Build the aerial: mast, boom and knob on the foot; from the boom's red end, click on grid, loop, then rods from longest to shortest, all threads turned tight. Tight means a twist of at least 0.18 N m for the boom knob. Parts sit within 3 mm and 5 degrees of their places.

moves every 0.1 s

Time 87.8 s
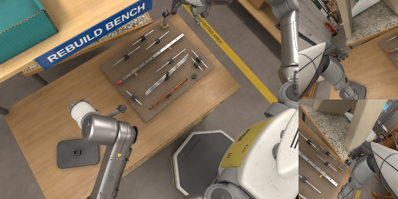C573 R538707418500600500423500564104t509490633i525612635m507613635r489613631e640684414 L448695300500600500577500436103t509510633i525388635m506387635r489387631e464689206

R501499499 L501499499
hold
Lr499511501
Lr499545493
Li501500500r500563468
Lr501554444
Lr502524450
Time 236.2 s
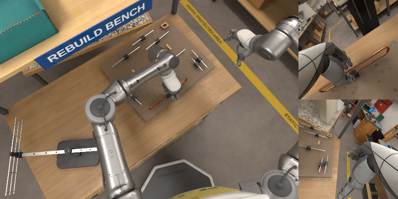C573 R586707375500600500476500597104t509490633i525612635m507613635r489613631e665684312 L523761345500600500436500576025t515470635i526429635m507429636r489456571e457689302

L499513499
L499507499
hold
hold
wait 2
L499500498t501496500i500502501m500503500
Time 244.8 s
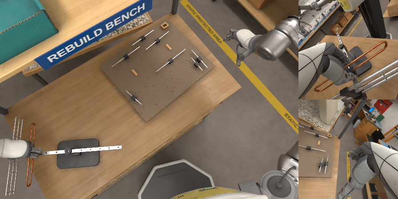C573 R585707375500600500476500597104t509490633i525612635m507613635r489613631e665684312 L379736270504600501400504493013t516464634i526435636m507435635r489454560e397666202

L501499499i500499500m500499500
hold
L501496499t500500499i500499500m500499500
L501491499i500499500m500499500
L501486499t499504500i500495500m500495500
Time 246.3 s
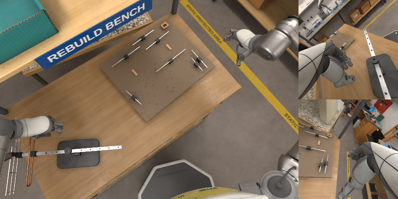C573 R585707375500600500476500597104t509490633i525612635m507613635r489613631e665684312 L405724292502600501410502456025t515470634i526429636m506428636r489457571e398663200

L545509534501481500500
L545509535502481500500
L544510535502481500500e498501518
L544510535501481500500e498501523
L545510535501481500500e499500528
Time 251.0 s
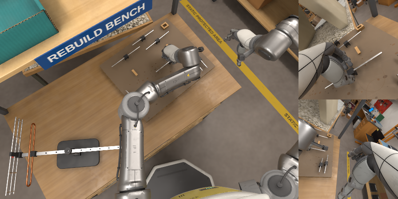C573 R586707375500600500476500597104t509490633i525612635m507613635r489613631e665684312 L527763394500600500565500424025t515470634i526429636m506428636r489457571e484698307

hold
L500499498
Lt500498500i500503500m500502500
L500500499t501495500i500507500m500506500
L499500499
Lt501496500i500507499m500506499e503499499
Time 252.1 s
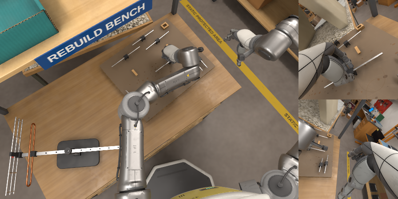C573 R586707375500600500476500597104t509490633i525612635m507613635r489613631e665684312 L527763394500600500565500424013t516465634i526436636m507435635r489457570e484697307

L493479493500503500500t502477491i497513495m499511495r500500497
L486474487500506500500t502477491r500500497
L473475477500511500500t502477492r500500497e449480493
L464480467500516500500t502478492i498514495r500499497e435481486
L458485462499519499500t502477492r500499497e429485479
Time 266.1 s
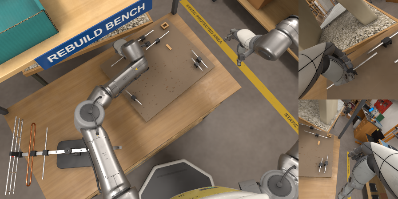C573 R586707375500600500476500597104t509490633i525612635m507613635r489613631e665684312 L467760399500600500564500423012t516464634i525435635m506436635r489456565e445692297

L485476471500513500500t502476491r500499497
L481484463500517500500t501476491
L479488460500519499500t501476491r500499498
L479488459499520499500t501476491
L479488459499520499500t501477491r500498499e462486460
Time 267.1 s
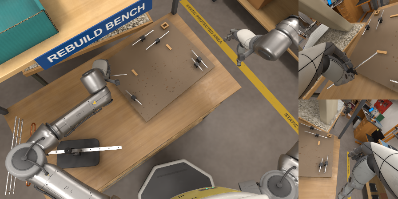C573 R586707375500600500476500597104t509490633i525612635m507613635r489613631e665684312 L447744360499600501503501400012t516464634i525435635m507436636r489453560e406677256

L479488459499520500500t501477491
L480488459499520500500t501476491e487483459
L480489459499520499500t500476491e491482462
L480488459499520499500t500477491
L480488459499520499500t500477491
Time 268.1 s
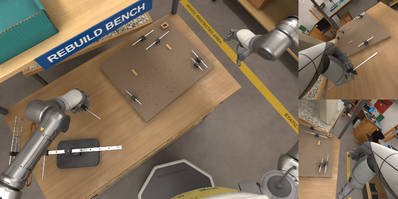C573 R585707375500600500476500597104t509490633i525612635m507613635r489613631e665684312 L426732318500600501437501422012t516464634i525435635m507436636r489453560e397665214

L480488460498520500500t500477491
L480488460498520499500t500477491
L480488460499520499500t499477492
L480488459499520500500t499477492
L480489459499520500500t499477492
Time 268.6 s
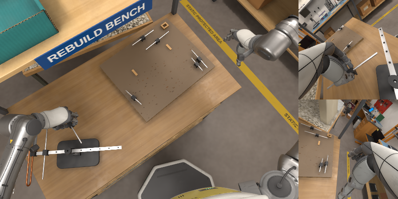C573 R585707375500600500476500597104t509490633i525612635m507613635r489613631e665684312 L416727298500600501414500449012t516464634i525435635m507436636r489453560e398663201

L481488459498520500500t499477491
L480488460498520500500t499477491
L481490461499519500500t499477491
L482494463499518499500t499477492
L485503470498515500500t499477492
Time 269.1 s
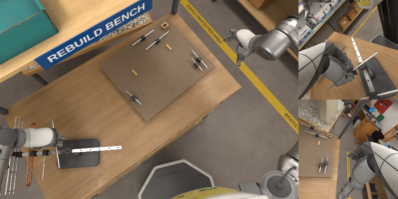C573 R585707375500600500476500597104t509490633i525612635m507613635r489613631e665684312 L406722277500600501402500480012t516464634i525435635m507436636r489453560e400662192

L490516479498510500500t499477492
L495521488499506500500t499477491
L498518495t499477491
L500510498t499477491
L501504499t498477492
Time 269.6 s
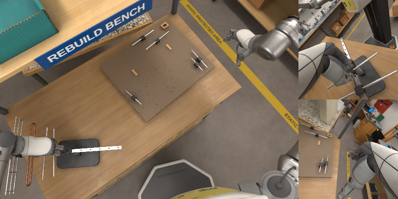C573 R585707375500600500476500597104t509490633i525612635m507613635r489613631e665684312 L403730272500600500400500491012t516464634i525435635m507436636r489453560e400663192

Lt498477492
Lt498477492
Lt498477492
L500499500499502500500t498477491
L499499502498507498500t498477491i499511496
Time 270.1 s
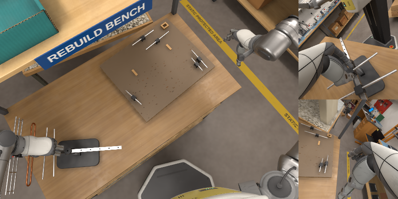C573 R585707375500600500476500597104t509490633i525612635m507613635r489613631e665684312 L403731272501600499400500493012t516465634i525435635m507436636r489453560e400663193

L499501503498509498500t498477491
L500504502t498477492
L501506499t498477492i498510496
L501506498t498477492
L501505498t498477491
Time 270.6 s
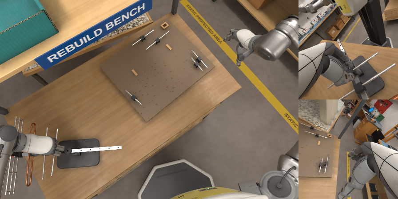C573 R585707375500600500476500597104t509490633i525612635m507613635r489613631e665684312 L402734272502600498400502500012t516465634i526436635m507436636r489453560e398664197

L501506500t498477491
L501507500t498477491
L501507499t498477492
L501508499t498477492
L501509500t497477492
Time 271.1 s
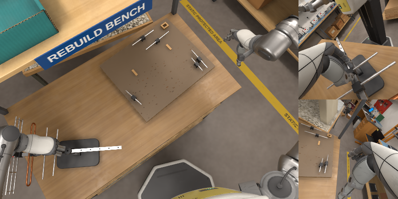C573 R585707375500600500476500597104t509490633i525612635m507613635r489613631e665684312 L402736272502600498400502499012t516465634i526436635m507437635r489453560e398665197

L501509500t497477492
Lt503475491i498510497
L501505500t503475491
L501501500t503475491
L501498499t503475491
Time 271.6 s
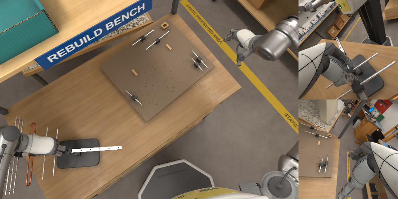C573 R585707375500600500476500597104t509490633i525612635m507613635r489613631e665684312 L402736272502600498400502499012t516465634i526436635m507437635r489453560e398665198

L501495499t503475491
L501494499t503475491
Lt503475491m499512494
L502495500t502476492
Lt502476492i498511496
L502495500t502476491
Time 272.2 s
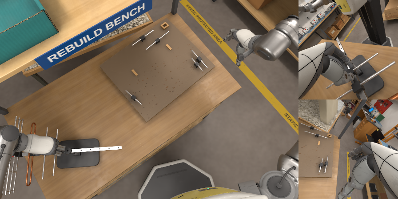C573 R585707375500600500476500597104t509490633i525612635m507613635r489613631e665684312 L402736273502600498400502500012t516465634i526436635m506437636r489453560e398665197

Lt503475491
L502496499t501487496i499506498m500506497
L502498499t500500499i500500501m500501500
Lt500501500i500499500m500499500
hold
L501495499t500499500i500499500m500499500
L501488499t500499500i500498500m500498500
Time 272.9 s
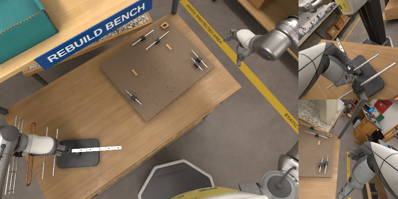C573 R585707375500600500476500597104t509490633i525612635m507613635r489613631e665684312 L402735273502600498400502500017t515468635i526435635m506436636r489453560e398664197

L503480502500499500500t500503499i500495500m500495500
L506474506500497500500i500495500m500494500r500502505
L511475514500493500500t500502500
L518481525500488500500r500501506
L524488533500484500500m501499500r500501506
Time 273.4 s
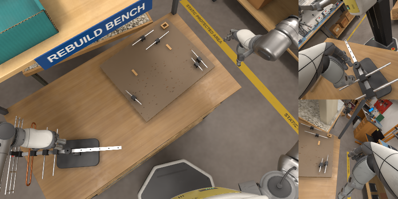C573 R585707375500600500476500597104t509490633i525612635m507613635r489613631e665684312 L407724279502600498401502490025t515471634i526429636m506429636r489455565e399663198

L527493538500482500500r500501505e499497515
L528495539501481500500r500501504
L528495539501481500500
L528496538501481500500
L528496539501480501500
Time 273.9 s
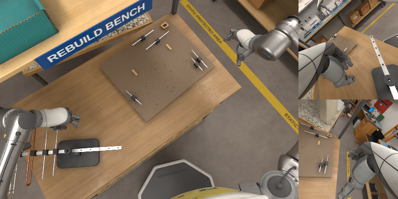C573 R585707375500600500476500597104t509490633i525612635m507613635r489613631e665684312 L420722299502600498409501458025t515470634i526429636m507429636r489456571e398663207

L528496539502480501500
L528496539502481500500
L528496539502481500500
L528496539501481501500
L529496539501481501500
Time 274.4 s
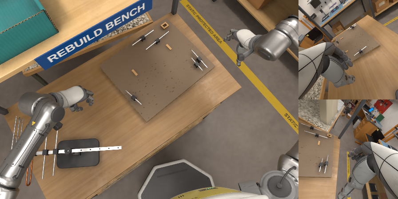C573 R585707375500600500476500597104t509490633i525612635m507613635r489613631e665684312 L434720320502600498429500429025t515470634i526429636m507429636r489456571e398662219

L529496539502480500500e506495533
L528496539502480500500
L528496539502481501500
L528496539502481501500
L528496539501481501500
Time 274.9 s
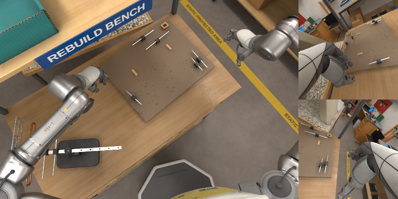C573 R585707375500600500476500597104t509490633i525612635m507613635r489613631e665684312 L449718341501600499458500409025t515470634i526429636m507429636r489456571e402660237

L528497539501481501500
L528497540501481501500
L528496540501480501500e524497546
L527496539502480501500e528496546
L527496539502481501500
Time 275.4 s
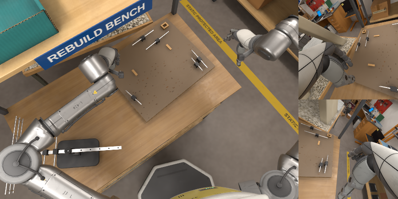C573 R586707375500600500476500597104t509490633i525612635m507613635r489613631e665684312 L463716362501600499491499400025t515470634i526429636m507429636r489456571e413658260

L527496539501481501500
L527496539501481501500
L528497539501481501500
L527496539501481501500
L527496539501480501500e553501542
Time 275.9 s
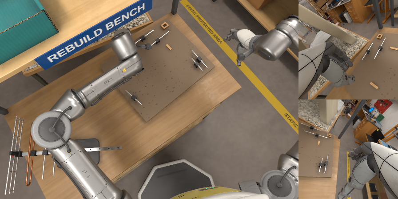C573 R586707375500600500476500597104t509490633i525612635m507613635r489613631e665684312 L477714383501600499525499403025t515470634i526429636m507429636r489456571e433658282

L527496539501481501500e558502539
L527496538501482501500
L522497532501484501500
L516497523501488501500
L509498513501492501500
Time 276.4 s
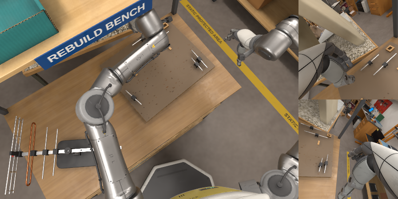C573 R586707375500600500476500597104t509490633i525612635m507613635r489613631e665684312 L489713401501600499552499415025t515470634i526429636m507429636r489456571e460660298

hold
hold
hold
hold
hold
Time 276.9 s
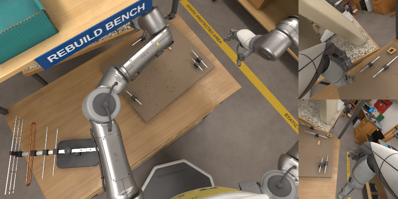C573 R586707375500600500476500597104t509490633i525612635m507613635r489613631e665684312 L490713402500600500555500416025t515470634i526429636m507429636r489456571e463661299

L498500498
L497500498
hold
hold
hold
hold
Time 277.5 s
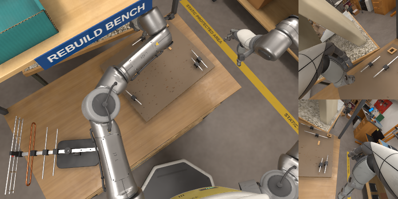C573 R586707375500600500476500597104t509490633i525612635m507613635r489613631e665684312 L490713402500600500555500416025t515470634i526429636m507429636r489456571e462661299

B502494503
B505483507
B508469512
B512458516
B515449520
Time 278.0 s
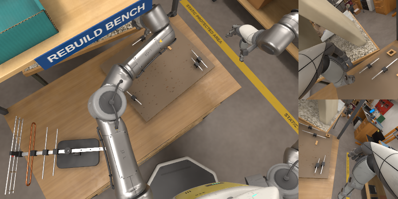C573 R590707381500600500473500596104t509490633i525612635m507613635r489613631e672684322 L493713406500600500557500418025t515470634i526429636m507429636r489456571e470661302

B517443523
B518438525
B518437525
B517439524
B516444523
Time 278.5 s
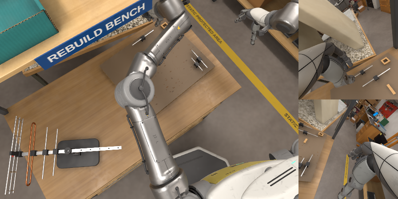C573 R603707401500600500465500594104t509490633i525612635m507613635r489613631e689684348 L504713417500600500564500423025t515470634i526429636m507429636r489456571e489661312

B514451520
B511461516
B508472511
B504485506
hold
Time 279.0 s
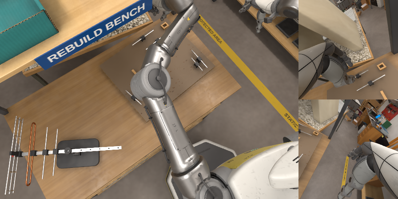C573 R609707414500600500460500592104t509490633i525612635m507613635r489613631e697684365 L509713424500600500568500427025t515470634i526429636m507429636r489456571e499661317

hold
hold
hold
hold
hold
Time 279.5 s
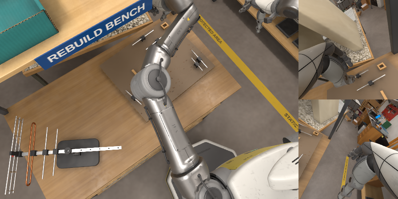C573 R609707413500600500460500592104t509490633i525612635m507613635r489613631e698684365 L509713424500600500568500427025t515470634i526429636m507429636r489456571e500661318

hold
hold
hold
hold
L500509499
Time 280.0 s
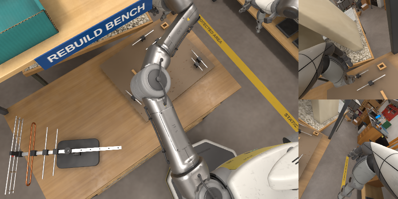C573 R609707413500600500460500592104t509490633i525612635m507613635r489613631e698684365 L509713424500600500568500427025t515470634i526429636m507429636r489456571e500661318

L500520498
L499534498
L499544499
L500550500e500528507
L500550499e502527508
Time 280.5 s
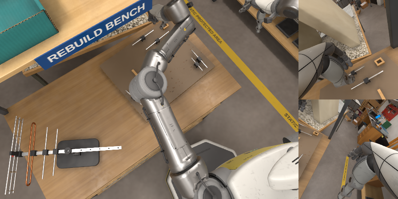C573 R609707413500600500460500592104t509490633i525612635m507613635r489613631e698684365 L509731424500600500568500427025t515470634i526429636m507429636r489456571e498671319

L500548499e503527507
L500545499
L500535499
L500523498
L500510498
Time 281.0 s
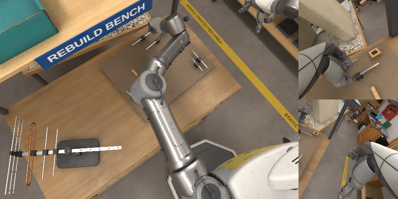C573 R609707413500600500460500592104t509490633i525612635m507613635r489613631e698684365 L509752424500600500568500427025t515470634i526429636m507429636r489456571e498682321

hold
L499499498
hold
L499501499
L499506499
L499513499
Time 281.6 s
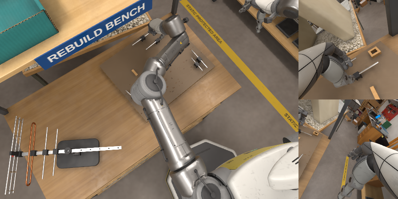C573 R609707413500600500460500592104t509490633i525612635m507613635r489613631e698684365 L509754425500600500568500427025t515470634i526429636m507429636r489456571e498683321

L499518499
L499519499
L500516499
L500512498
L500506498
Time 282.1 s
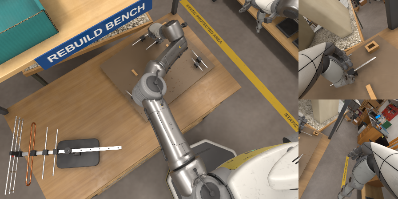C573 R609707413500600500460500592104t509490633i525612635m507613635r489613631e698684365 L509763425500600500568500427025t515470634i526429636m507429636r489456571e499689322

hold
hold
hold
Lt501496500i500504500m500505500
Lt501494500i500506500m500506500
L499500498i500506500m500506500
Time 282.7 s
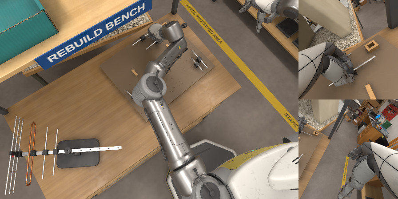C573 R609707413500600500460500592104t509490633i525612635m507613635r489613631e698684365 L509764425500600500568500427018t516467634i526433636m507433636r489456571e499690322

Lt501495500i500506500m500506500
Lt500498499i499502499m500502499
Lt501489496i499505498m499505497r500500499
Lt502479493i498508496m499509495r500500497
Lt503474491i498511496m499511495
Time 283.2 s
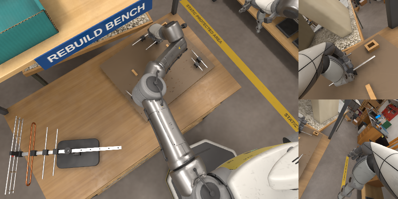C573 R609707413500600500460500592104t509490633i525612635m507613635r489613631e698684365 L509764425500600500568500427013t516465634i526435635m507436635r489456569e499690322

L500496499t502476491r500500497
Re498501501 L500491499t502477491i498512496r500500497e504495502
L498483495500501500500t502477491r500500497
L494474489500504500500t502477492r500500497
L488472478500509500500t502477492r500499497
